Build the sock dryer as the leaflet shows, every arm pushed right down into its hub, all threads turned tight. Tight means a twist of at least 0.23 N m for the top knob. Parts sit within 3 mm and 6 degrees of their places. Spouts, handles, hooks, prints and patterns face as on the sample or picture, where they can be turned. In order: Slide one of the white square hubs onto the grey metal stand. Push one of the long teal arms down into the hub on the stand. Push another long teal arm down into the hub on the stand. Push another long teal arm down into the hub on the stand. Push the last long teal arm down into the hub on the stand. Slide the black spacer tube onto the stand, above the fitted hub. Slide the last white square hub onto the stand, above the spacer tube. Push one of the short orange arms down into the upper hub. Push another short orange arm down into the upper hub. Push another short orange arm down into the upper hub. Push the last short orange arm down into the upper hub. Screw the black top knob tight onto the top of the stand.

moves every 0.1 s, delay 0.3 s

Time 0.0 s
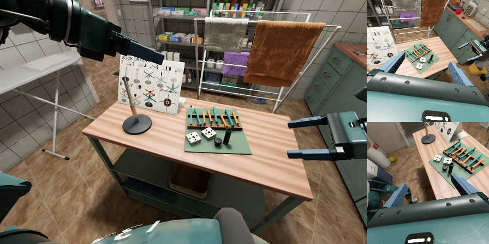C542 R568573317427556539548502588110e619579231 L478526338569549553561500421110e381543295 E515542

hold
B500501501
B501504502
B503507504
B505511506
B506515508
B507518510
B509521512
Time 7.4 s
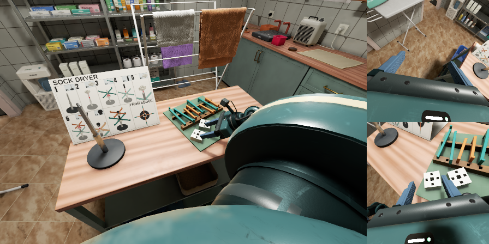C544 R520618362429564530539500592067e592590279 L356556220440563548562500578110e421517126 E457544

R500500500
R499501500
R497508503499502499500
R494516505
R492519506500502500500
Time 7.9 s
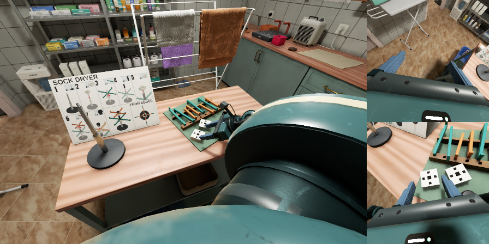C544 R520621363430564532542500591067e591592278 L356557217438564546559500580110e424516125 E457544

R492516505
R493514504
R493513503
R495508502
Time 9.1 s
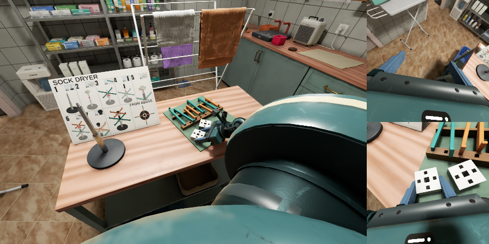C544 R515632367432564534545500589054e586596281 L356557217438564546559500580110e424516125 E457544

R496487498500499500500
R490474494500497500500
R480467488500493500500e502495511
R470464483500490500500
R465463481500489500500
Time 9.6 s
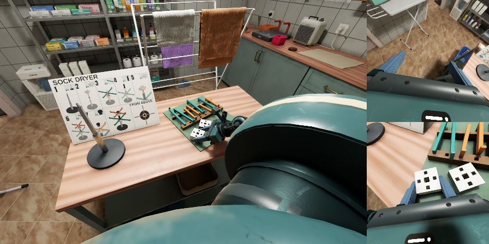C544 R514628366431564533544500590054e587595281 L356557217438564546559500580110e424516125 E457544

R464463480500488500500
R464463479499487501500
R465462479499486501500
R466461479500486500500
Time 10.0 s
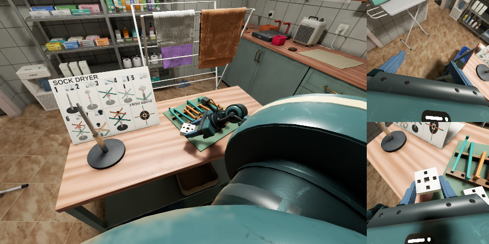C544 R501613358428565523530500595054e588593288 L356557217438564546559500580110e424516125 E457544

R466461479500486500500
R467460480500486501500
R468460481500486501500
R468459481500486501500
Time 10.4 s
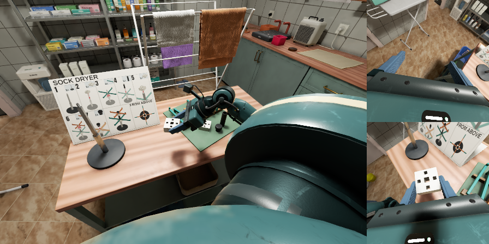C544 R485596349425565507510500600054e585589303 L356557217438564546559500580110e424516125 E457544

R469459481499486501500e467485539
R469459482499486501500e459488536
R469460483500487501500e454489532
R473467486500489501500
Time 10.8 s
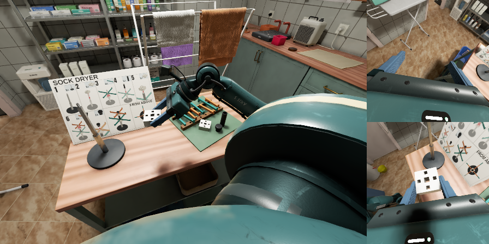C544 R471578340425565491488500599054e576581322 L356557217438564546559500580110e424516125 E457544

R479478490500493501500
R488488495500496501500
hold
R500499500500500500500
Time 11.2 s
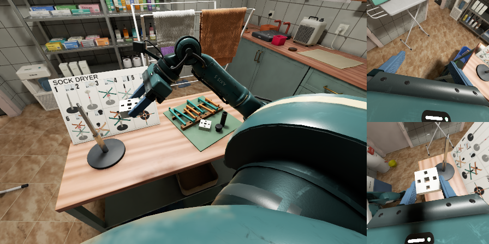C544 R459563333427565477471501596054e558576336 L356557217438564546559500580110e424516125 E457544

hold
hold
hold
B507505495
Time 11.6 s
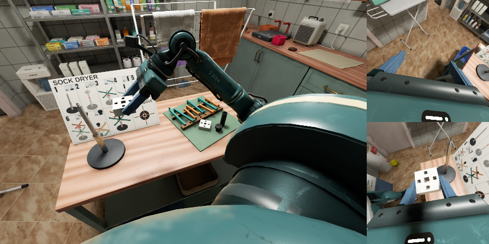C544 R457561333428565476469501595054e553575338 L356557217438564546559500580110e424516125 E457544

B519512487
B532520479
B540526473
B543528471
B541526472
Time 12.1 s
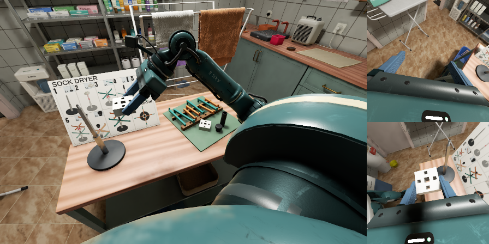C544 R457561333427564476469500595054e552575339 L356557217438564546559500580110e423516125 E456544

B534521477
B523515484
B510507493
hold
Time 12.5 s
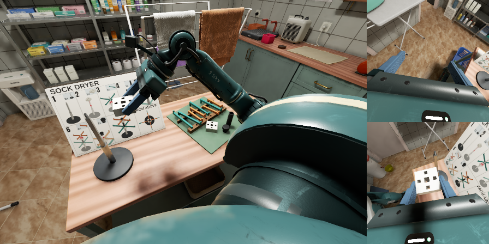C544 R457561333428565476469501595054e554575338 L356558217438564546559500580110e424516125 E457544

hold
hold
hold
hold
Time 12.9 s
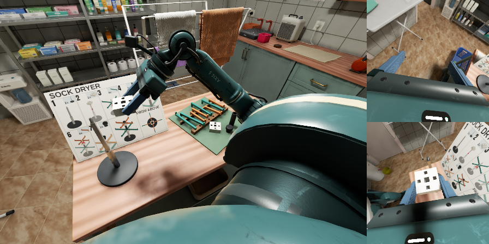C544 R457562333428565476469501595054e554575338 L356558217438564546559500580110e424516125 E457544

hold
hold
R500500500
hold
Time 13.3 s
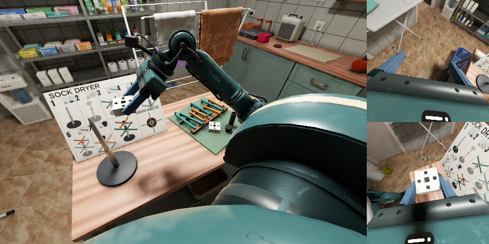C544 R457561333428565476469501595054e553575338 L356557217438564546559500580110e424516125 E457544

R500500499
R496500490500497500500
R491500479500493500500
R488500473500491501500
R489500474500491501500
R493500484
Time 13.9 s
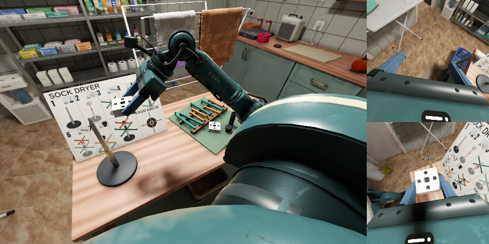C544 R456562331428565474467501594054e552575338 L356557217438564546559500580110e424516125 E457544

R498499495500498500500
hold
hold
R489501503
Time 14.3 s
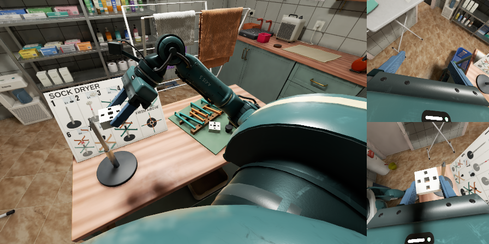C544 R452562321431564467457500590054e546577339 L356557217438564546559500580110e424516125 E457544

R478503507500501500500
R469503511500502500500
R465503513
R468503511501501501500
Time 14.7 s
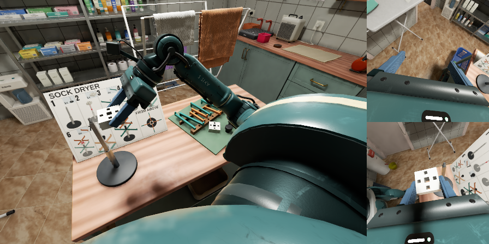C544 R450562321431564466456500590054e544577339 L356557217438564546559500580110e423516125 E457544

R475503508501501501500
R485503505
R492503503500501500500
R497507501
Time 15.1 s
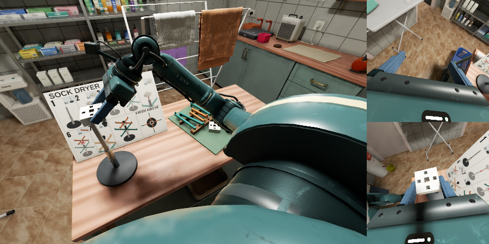C544 R436563326431564467457500590054e532576340 L356557217438564546559500580110e424516125 E457544

R500511500
R501514500
R501513500
R500508500
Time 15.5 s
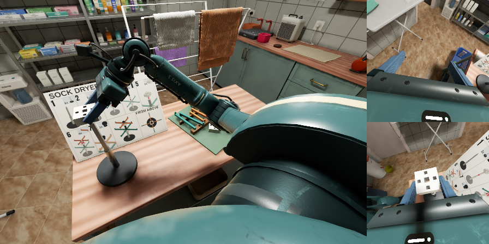C544 R432565328430564468459500591054e529576339 L356557217438564546559500580110e424516125 E457544

hold
hold
hold
R500512501
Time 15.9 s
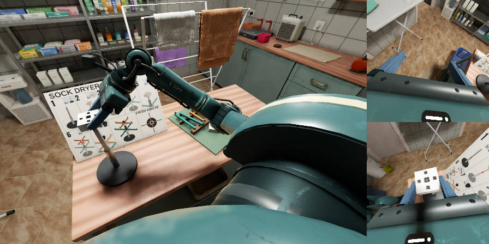C544 R432570328430564468458500591054e531579338 L356557217438564546559500580110e424516125 E457544

R500525501e507513492
R500534501e509517489
R500537500
R500539500
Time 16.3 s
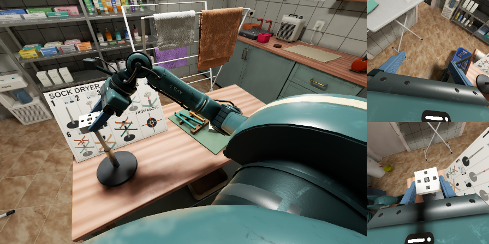C544 R432574328430564468458500591054e532579338 L356557217438564546559500580110e424516125 E457544

R501538500
R501534500
R501530500
R501522500
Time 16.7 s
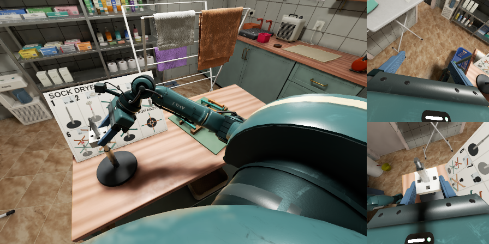C544 R432590328430564468459500591054e536586333 L356557217438564546559500580110e424516125 E457544

R500514500
R500507500
hold
hold
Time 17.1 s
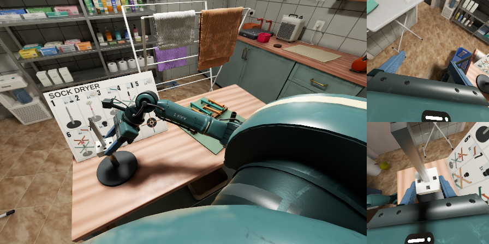C544 R432602328430564468459500591054e540590329 L356557217438564546559500580110e424516125 E457544

R501502500
R500500501500500499514
hold
hold
hold
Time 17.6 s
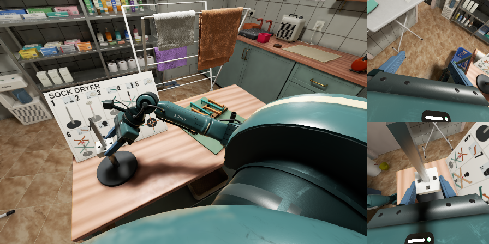C544 R432602328430564468459500591056e540591329 L356557217438564546559500580110e424516125 E457544

hold
hold
R508489504
R517480510500501500460
R526485523500505500460
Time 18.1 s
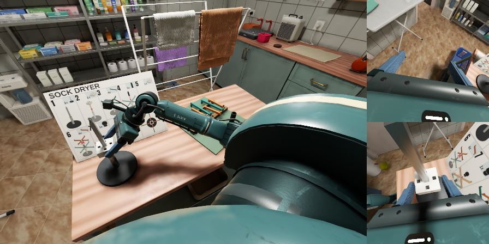C544 R432602328430564468459500591068e540591329 L356557217438564546559500580110e424516125 E457544

R532496535500510500460e531494499
R534502541500513500463
R535505541500513500500
R534506541500513500500
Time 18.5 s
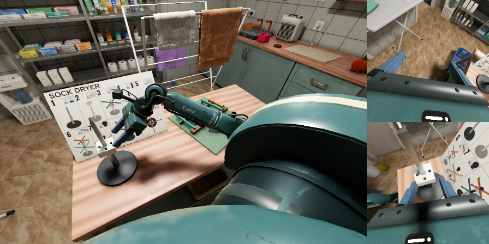C544 R440596335428564472464500593051e546587331 L356557217438564546559500580110e424516125 E457544

R535507541500513500500
R535507540500513500500
R536507540500513500500e525492492
R537506539500513500500e522493492
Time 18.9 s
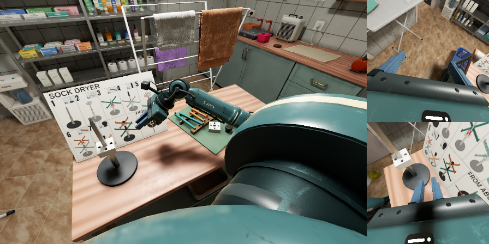C544 R455598353424564487483500599019e561584329 L356557217438564546560500580110e424516125 E457544

R537507539500513499500e520492493
R537507539501513499500
R537507538501513500500
R538507538500512500500
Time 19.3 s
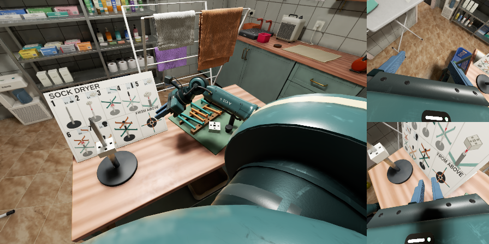C544 R472601371423564502503500600019e572580326 L356557217438564546560500580110e424516125 E457544

R539507538500512500500
R539507538500513500500e507498496
R539507537500513499500e504500497
R539507537500513499500
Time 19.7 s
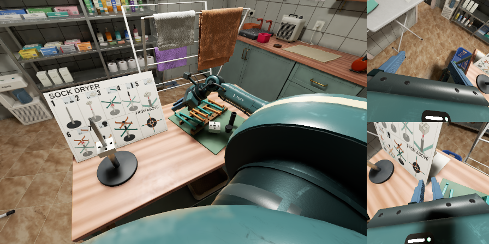C544 R488604388425564517522500598019e579577324 L356557217438564546559500580110e424516125 E457544

R539507537500513500500
R540508537500513500500
R539508536501512500500
R539509537501513499500
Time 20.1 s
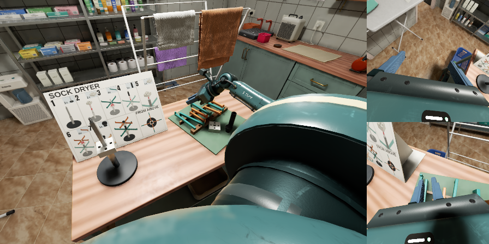C544 R506607404430564531540500591019e581576322 L356557217438564546559500580110e424516125 E457544

R537511536500513499500
R528512530500512499500
R517513521500510500500
R507508511
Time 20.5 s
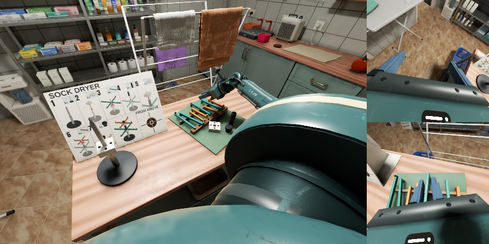C544 R523611421437564544557500582019e580575324 L356557217438564546559500580110e424516125 E457544

hold
R500500500
hold
R500501501500501500500
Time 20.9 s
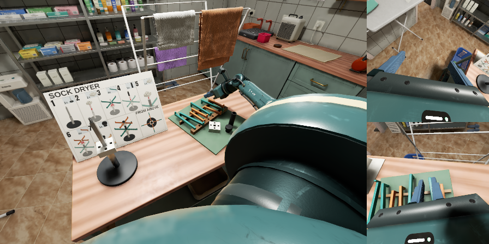C544 R529615428442564550566501575019e576575327 L356557217438564546559500580110e424516125 E457544

R497508504
R495515507500502499500
R494517507
R494516506
R494514506
